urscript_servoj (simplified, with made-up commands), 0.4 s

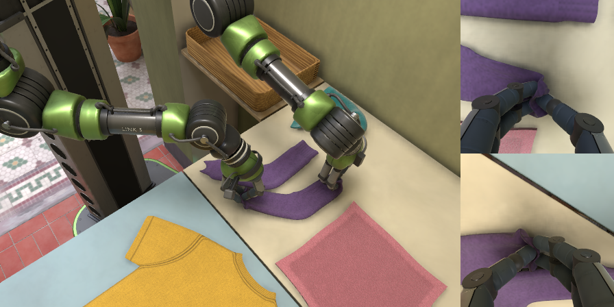R joints -30 -4 93 -11 -50 -163, 458 -21 28, 0 0 -100, -96 -29 -1, 0, tips 0 -10 145, 12 4 146, -12 3 147. L joints -16 29 49 -40 -81 -83, 622 134 28, -1 -1 -100, 28 96 -2, 0, tips 0 6 147, 12 -7 147, -12 -7 147. Torso joints 745. Base. Camera 683 -412 776, -33 51 -79, 84 54 0
right: servoj([-0.5261, -0.0674, 1.6297, -0.1899, -0.8781, -2.8432])
right: rq_move(255)
right: set_thumb([0.000, -0.010, 0.145])
right: set_index([0.012, 0.004, 0.146])
right: set_middle([-0.012, 0.003, 0.147])
left: servoj([-0.2826, 0.5066, 0.8618, -0.6926, -1.4146, -1.4416])
left: rq_move(255)
left: set_thumb([0.000, 0.006, 0.147])
left: set_index([0.012, -0.007, 0.147])
left: set_middle([-0.012, -0.007, 0.147])
set_torso([0.745])
set_base([0.000, 0.000, 0.0000])

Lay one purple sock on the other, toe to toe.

right: servoj([-0.6321, -0.1648, 1.8407, -0.2351, -1.0190, -2.7822])
right: set_thumb([0.000, 0.001, 0.140])
right: set_index([0.012, -0.006, 0.142])
right: set_middle([-0.012, -0.007, 0.142])
left: servoj([-0.2909, 0.2873, 1.3074, -0.6935, -1.6112, -1.5536])
left: set_thumb([0.000, -0.011, 0.138])
left: set_index([0.012, 0.006, 0.142])
left: set_middle([-0.012, 0.005, 0.141])
